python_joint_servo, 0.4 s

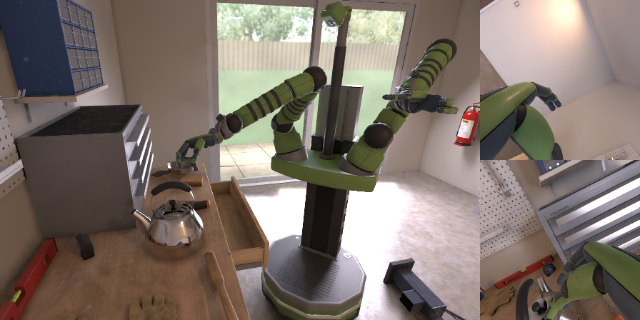R joints -58 66 -85 114 146 19 -33, 757 -286 234, 79 24 -57, 30 -95 0, 26, tips 16 11 146, 15 70 144, 6 35 81. L joints -13 -18 -13 142 21 -44 54, 554 334 483, 92 -38 7, -38 -92 5, 118, tips 15 27 141, 23 -110 144, 6 -110 144. Torso joints 509. Camera 1408 325 584, -80 -49 -35, -53 85 1
right.servo_j([-1.016, 1.152, -1.489, 1.986, 2.543, 0.339, -0.577])
right.gripper.move(0.026)
right.move_thumb(0.016, 0.011, 0.146)
right.move_index(0.015, 0.070, 0.144)
right.move_middle(0.006, 0.035, 0.081)
left.servo_j([-0.230, -0.323, -0.219, 2.482, 0.358, -0.759, 0.949])
left.gripper.move(0.118)
left.move_thumb(0.015, 0.027, 0.141)
left.move_index(0.023, -0.110, 0.144)
left.move_middle(0.006, -0.110, 0.144)
torso.move(0.509)

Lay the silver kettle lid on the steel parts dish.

right.servo_j([-0.985, 1.198, -1.469, 1.943, 2.529, 0.333, -0.518])
right.gripper.move(0.024)
right.move_thumb(0.015, 0.013, 0.146)
right.move_index(0.015, 0.069, 0.144)
right.move_middle(0.006, 0.033, 0.081)
left.servo_j([-0.231, -0.323, -0.220, 2.482, 0.357, -0.759, 0.950])
